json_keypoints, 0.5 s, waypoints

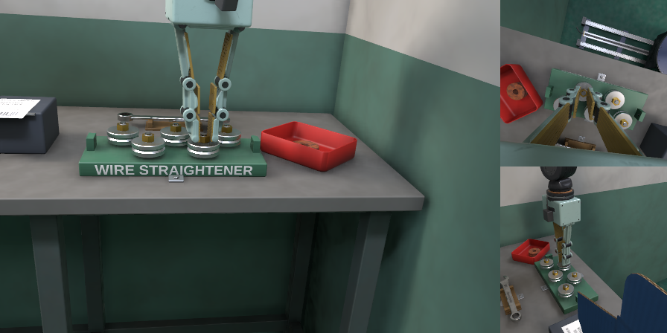R 845 421 77, 0 0 -100, -99 -13 0, 18. Camera 789 -317 307, 17 91 -37, 99 -16 7
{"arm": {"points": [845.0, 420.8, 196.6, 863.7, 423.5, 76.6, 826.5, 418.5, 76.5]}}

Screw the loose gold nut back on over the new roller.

{"arm": {"points": [844.9, 421.0, 196.6, 856.5, 411.7, 76.6, 833.8, 430.3, 76.6]}}
